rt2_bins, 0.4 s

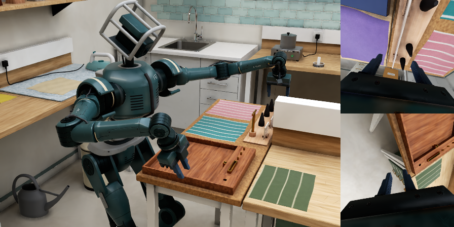R 525 -247 1005, 9 43 -90, -10 90 42, 30. L 434 648 1017, -8 27 -96, -97 -25 0, 79. Base. Camera 1212 -1123 1642, -60 71 -36, 76 65 0

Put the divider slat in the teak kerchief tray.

0 128 128 128 128 128 128 186 128 128 111 128 128 128 172 128 128 128
